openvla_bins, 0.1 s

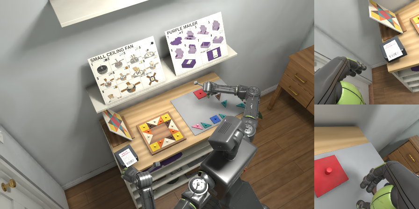R 405 -72 1941, 5 62 79, 57 -66 48, 22, tips 15 28 125, 24 65 125, 6 65 125, -10 40 66, -22 39 59. L -112 391 1324, 6 61 79, 72 52 -46, 96, tips 15 12 123, 21 -106 124, 4 -106 125, -13 -107 122, -28 -104 102. Base. Camera 2400, -5 -62 -79

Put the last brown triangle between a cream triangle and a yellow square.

143 124 134 129 130 130 59 128 128 128 128 128 128 128 128 128 128 128 128 128 128 128 128 128 128 128 128 128 255 128 128 128 128 128 128 128 128 128 128 128 128 128 128 128 128 128 128
